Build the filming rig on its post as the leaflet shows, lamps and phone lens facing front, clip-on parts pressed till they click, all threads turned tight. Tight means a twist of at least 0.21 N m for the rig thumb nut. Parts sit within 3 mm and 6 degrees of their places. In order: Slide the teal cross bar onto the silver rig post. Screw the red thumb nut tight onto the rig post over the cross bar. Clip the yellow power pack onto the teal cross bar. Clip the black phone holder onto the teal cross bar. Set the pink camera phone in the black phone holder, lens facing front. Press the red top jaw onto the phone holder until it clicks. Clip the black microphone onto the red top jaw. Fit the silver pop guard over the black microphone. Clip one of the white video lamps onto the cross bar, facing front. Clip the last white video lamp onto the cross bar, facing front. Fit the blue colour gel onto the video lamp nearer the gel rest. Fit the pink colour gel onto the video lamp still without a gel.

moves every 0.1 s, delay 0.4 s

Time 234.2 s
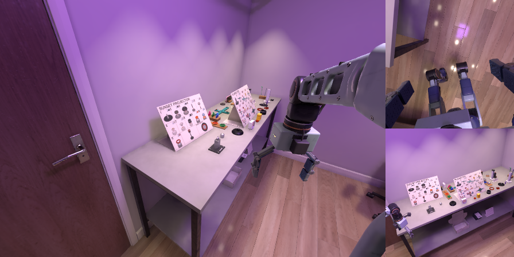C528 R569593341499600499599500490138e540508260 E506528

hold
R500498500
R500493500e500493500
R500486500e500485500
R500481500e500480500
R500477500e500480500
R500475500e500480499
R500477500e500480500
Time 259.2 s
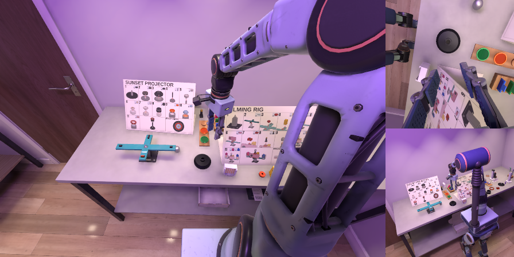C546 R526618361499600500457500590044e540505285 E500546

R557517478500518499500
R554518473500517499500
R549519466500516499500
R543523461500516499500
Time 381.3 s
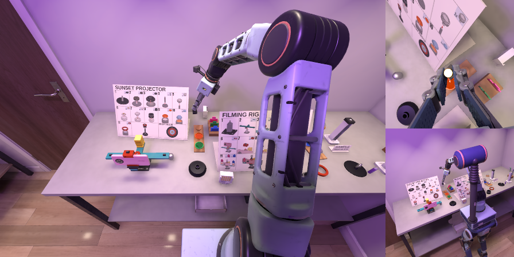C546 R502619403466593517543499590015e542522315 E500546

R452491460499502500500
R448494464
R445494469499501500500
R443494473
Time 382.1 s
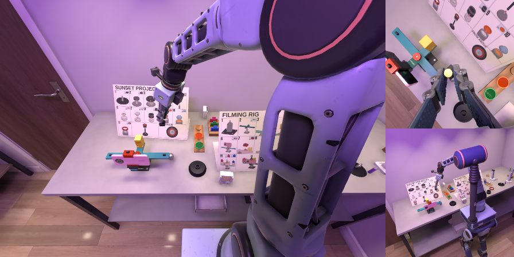C546 R465606367468593517547500588015e530506286 E500546

R476502469500501501500
R485506471
R490508476
R494509482
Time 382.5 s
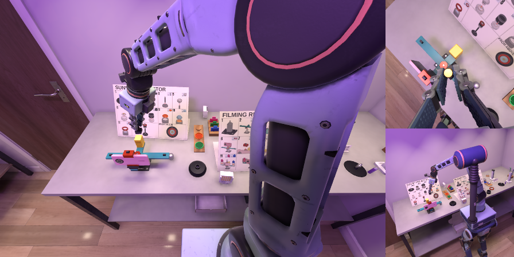C546 R444604353468593518549500587015e523505283 E500546

R497506491
hold
hold
hold
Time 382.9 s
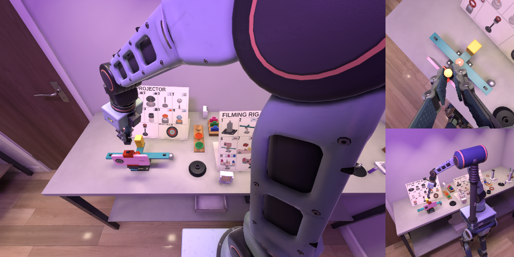C546 R437607342468593519550500587015e522504279 E500546

R498507496499500500500
R496513493
R496514495
R499511498
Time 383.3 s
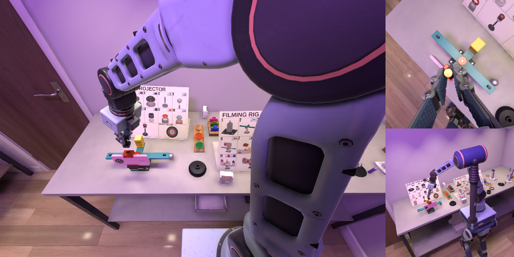C546 R437608340468593518550500587015e521504278 E500546

R500508500
R500505500
R500505500
R500505500
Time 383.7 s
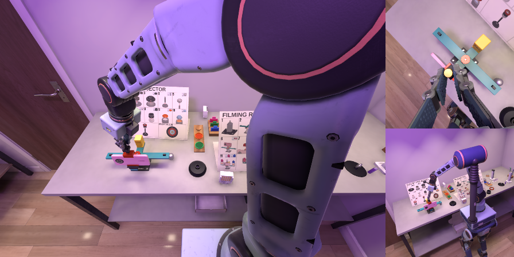C546 R436613338468593518550501587015e520505280 E500546

hold
hold
hold
R500501500
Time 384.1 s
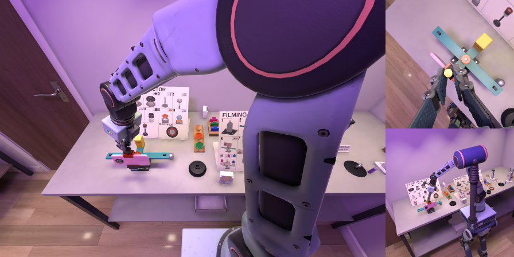C546 R436615338468593517550501587015e519505281 E500546

R500504500
R500506500
R500506500
R500509500
R500511500499499500500
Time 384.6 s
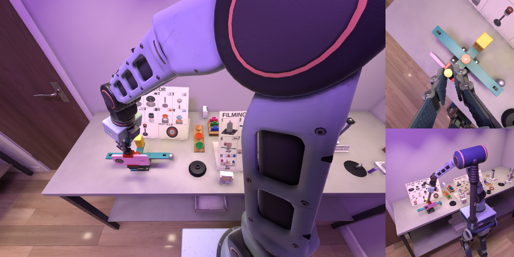C546 R436616338468593517550501587015e519506282 E500546

R500513500
R500515500499500499500
R500517500
R499501501500500500500
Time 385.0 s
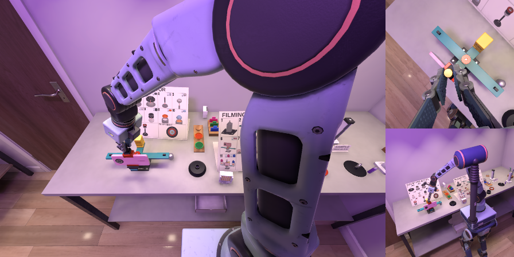C546 R435617339467593518550501587015e518506283 E500546

R500501501499500499500
hold
hold
hold
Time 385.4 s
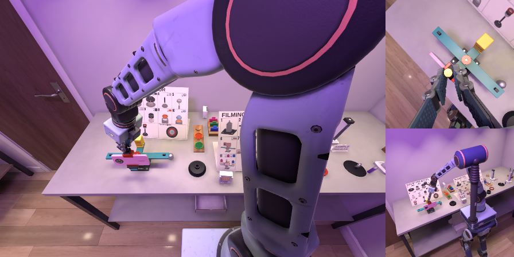C546 R436617338466592518550501587015e519506282 E500546

hold
R500502500500500499515
hold
R501502500
hold
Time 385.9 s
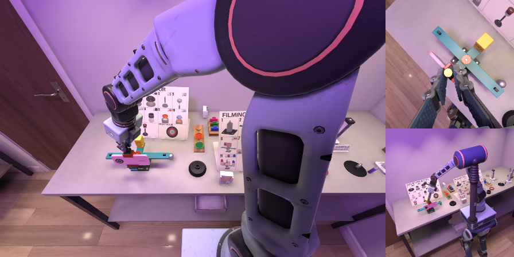C546 R436617339467593517550501587015e519506282 E500546

R500496500
R500480500500499500500
R502465503500496500514
R511469519501483498500
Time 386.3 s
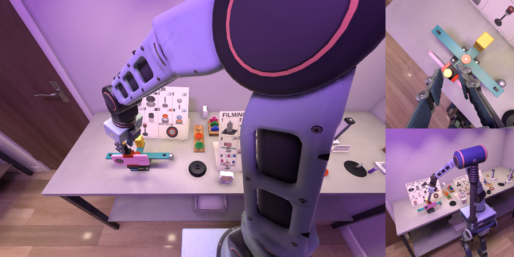C546 R436617338468593517549501587030e519506282 E500546

R522482535503470497500
R534504531503464497500
R541519518503462496500
R539527514503461495500
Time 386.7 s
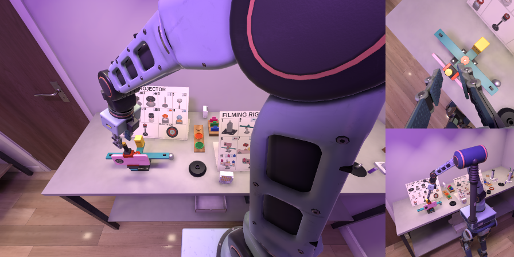C546 R437607340467593516544500590037e521504280 E500546

R533531518503461494500
R530533521503461494500
R529534520503461493500
R528539519502462492500
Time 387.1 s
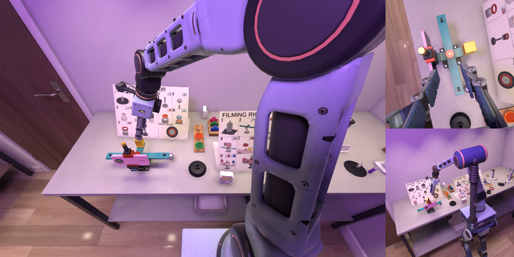C546 R451610351467594502491495599044e526507288 E500546

R524544518502464492500
R518548514502473494500
R512549508501483496500
R506545504501492498500
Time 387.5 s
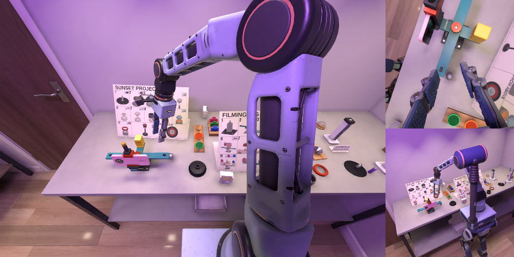C546 R465624360479597489436495577044e530515306 E500546

R501538502
R500530500
R499522500
R500512500
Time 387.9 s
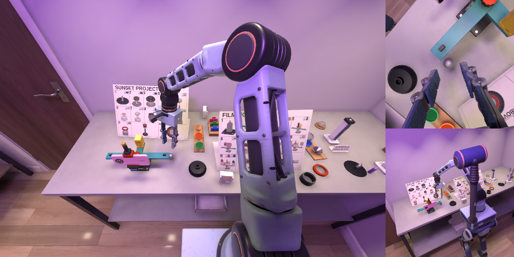C546 R472645365491598484413500549044e529528321 E500546

hold
hold
hold
hold
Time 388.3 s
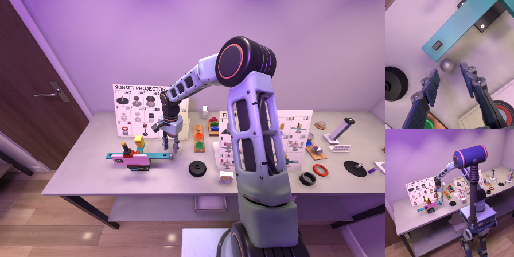C546 R472658365492598484413500549044e527534327 E500546

R500508494
R499516489
R499519491
R500517497
R500513500
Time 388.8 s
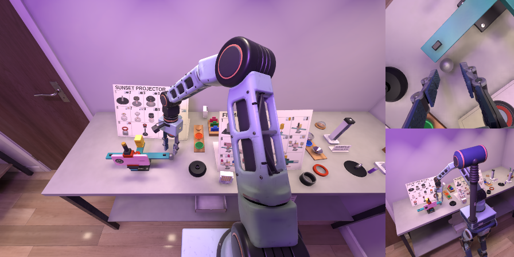C546 R472658365491598485413500549044e527534327 E500546

R500509500
R500505500
hold
hold
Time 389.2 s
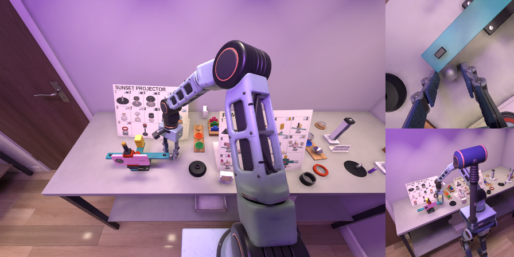C546 R472665362491598485413500549044e526537328 E500546

R500500500500500500460
R500500500500500500460
R500500500500500500460
R500500500500500500467
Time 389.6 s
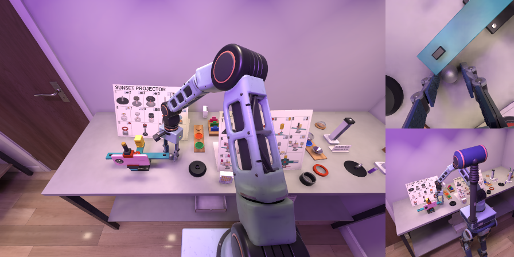C546 R472667362491598485413500549044e525538330 E500546

hold
hold
hold
hold
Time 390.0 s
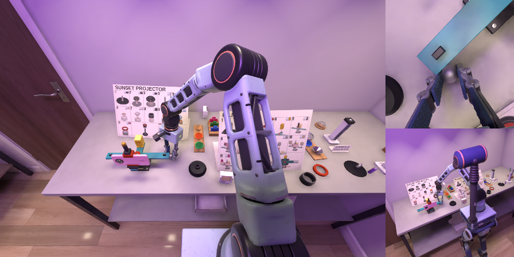C546 R472667362491598485413500549028e525538330 E500546

R500498502
R501497505
R502497508
R503496509
R502481507
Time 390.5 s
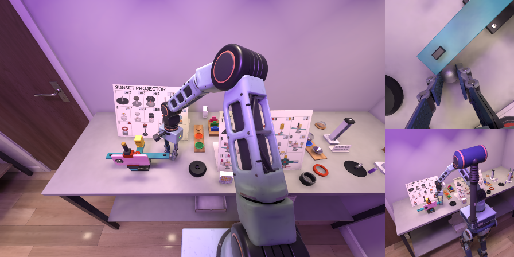C546 R472667362491598485413500549028e525538329 E500546

R501464502
R501453500
R500450499
R496448498
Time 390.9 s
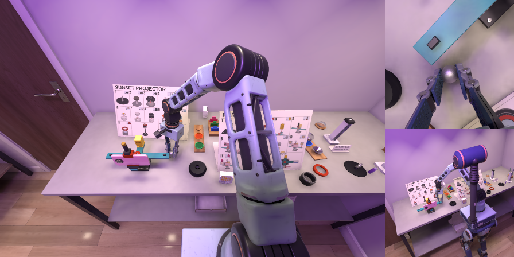C546 R473665365491598484413500549028e526538330 E500546

R493449494
R486452490
R479455485
R473459480
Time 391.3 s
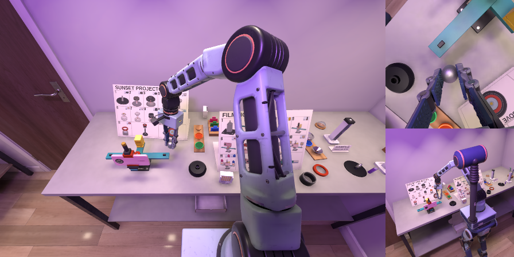C546 R472644366491599485413499549028e529529322 E500546

R470463478
R468466476
R466469476499500500500
R465472475
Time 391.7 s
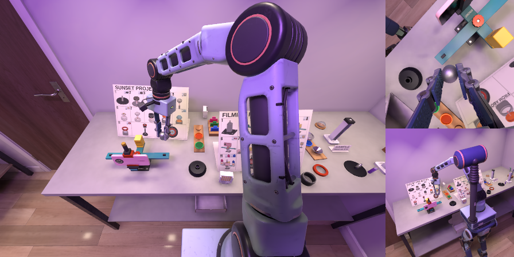C546 R465623360491599485413500549028e528521313 E500546

R466476475499500500500
R470483477499500500500
R473488480
R478493484
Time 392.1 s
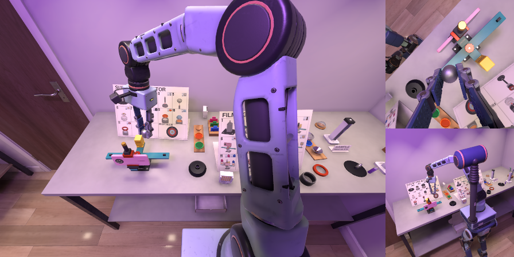C546 R451608350492598485413500549028e523516306 E500546

R483497488
R491499493
hold
R500500500
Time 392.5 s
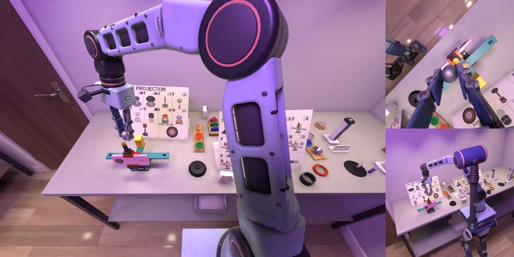C546 R437601339492598484413501549028e516516304 E500546

hold
R500502501
R499507504
R499512508500500499500
